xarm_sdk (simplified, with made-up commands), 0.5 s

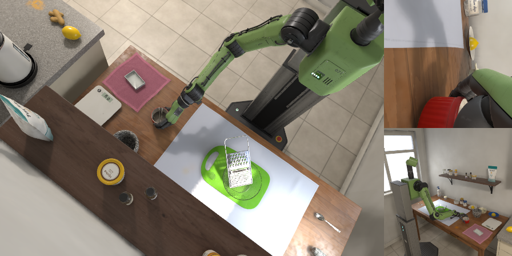R 471 -459 33, 27 -65 -71, 92 39 0, 81, tips 16 -1 126, 21 94 127, 4 95 125, -13 94 122. Camera 834 -176 1274, -31 -10 -94, -58 81 11
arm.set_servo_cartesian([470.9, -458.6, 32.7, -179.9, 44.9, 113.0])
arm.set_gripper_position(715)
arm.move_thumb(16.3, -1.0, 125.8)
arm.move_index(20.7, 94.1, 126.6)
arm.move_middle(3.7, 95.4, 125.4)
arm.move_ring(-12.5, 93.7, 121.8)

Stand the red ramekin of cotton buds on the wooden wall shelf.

arm.set_servo_cartesian([510.9, -420.1, 138.9, -180.3, 44.9, 108.0])
arm.set_gripper_position(582)
arm.move_thumb(13.3, 24.0, 125.8)
arm.move_index(20.1, 82.1, 127.6)
arm.move_middle(3.9, 84.4, 125.2)
arm.move_ring(-11.7, 86.9, 122.1)
